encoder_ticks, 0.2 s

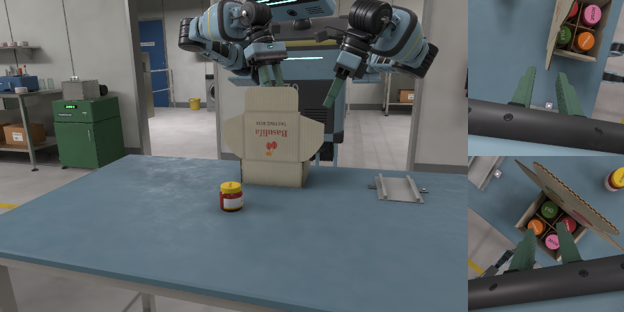R joints 127 19 -93 83 103 -73 13, 555 -4 265, 22 31 -93, 79 -62 -2, 30. L joints 107 24 -64 60 94 -97 -51, 619 144 237, 1 -39 -92, -100 -2 -1, 30. Torso joints 466. Base. Camera 1516 198 355, -91 -31 -28, -31 95 -3
3489,2263,990,2992,3218,1220,2196,30,3266,2315,1316,2729,3119,950,1463,30,466,0,0,2048

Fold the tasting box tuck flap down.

3479,2264,1028,2898,3282,1172,1949,30,3265,2315,1316,2728,3118,950,1462,30,466,0,0,2048
